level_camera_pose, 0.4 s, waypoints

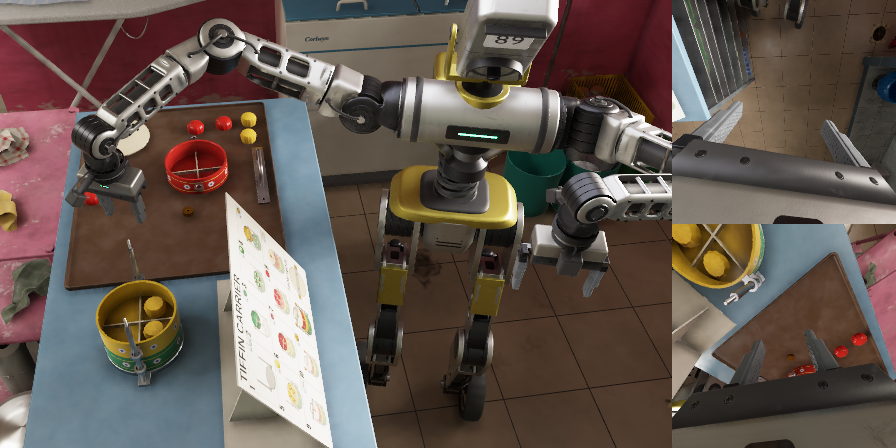R -387 985 952, 3 99 11, -96 0 28, 56. L 396 924 741, 0 100 0, 99 0 -11, 110. Base. Camera 1189, 2 73 69, 100 -3 0
R403746488503599511404500528056 L599731435500600500599500489110 B500500500

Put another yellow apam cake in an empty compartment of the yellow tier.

R404754510501600493401500486056
